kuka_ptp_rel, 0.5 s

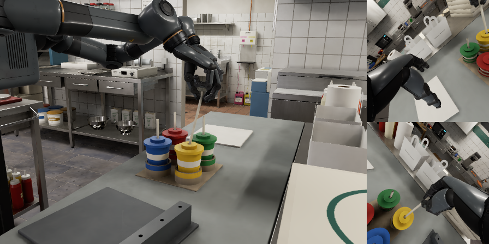R joints 91 27 -80 75 64 -64 61, 694 88 248, 0 0 -100, 97 24 0, 5, tips 25 43 121, 25 61 124, 6 67 124, -13 40 67. L joints 24 66 -6 102 66 -76 11, 610 407 241, -1 -1 -100, -98 17 1, 92, tips 17 8 123, 29 -101 125, 6 -101 125, -13 -40 66. Torso joints 760. Camera 923 -662 392, -33 91 -26, 94 34 1

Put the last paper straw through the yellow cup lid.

R: PTP_REL {A1 -6.09, A2 6.57, A3 -6.88, A4 15.87, A5 -22.32, A6 4.58, A7 19.38}
R: GRIP(0.0)
L: PTP_REL {A1 -0.03, A2 -0.20, A3 0.01, A4 -0.24, A5 -0.10, A6 0.06, A7 -0.21}
SET_torso({t1 0.9})
